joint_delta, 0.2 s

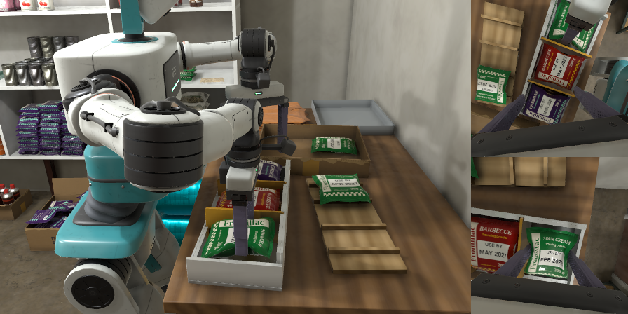R joints 104 60 -111 138 -91 78 85, 303 -213 74, 0 2 -100, -14 -99 -2, 93. L joints 93 14 -79 111 97 -100 -151, 330 -1 168, 0 -1 -100, -94 -34 1, 128. Torso joints 349. Base. Camera 307 -918 560, -2 91 -40, 100 1 -3

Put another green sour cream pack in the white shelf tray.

R459489455491425457514498 L498501498502497502500500 T502 B500500500
